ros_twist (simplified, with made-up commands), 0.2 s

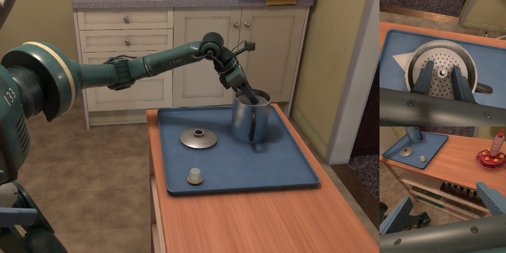R 306 -127 312, 37 76 -53, 92 -39 7, 110. L 439 654 140, 57 31 -76, 48 -88 0, 31. Camera 709 -419 705, -34 78 -53, 91 42 4

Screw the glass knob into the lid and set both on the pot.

right_twist: {linear: {x: 0.000, y: 0.000, z: 0.000}, angular: {x: 0.00, y: 0.00, z: 0.00}}
right_gripper: {position: 0.110}
left_twist: {linear: {x: -0.003, y: -0.004, z: 0.015}, angular: {x: 0.00, y: 0.02, z: 0.04}}
left_gripper: {position: 0.031}
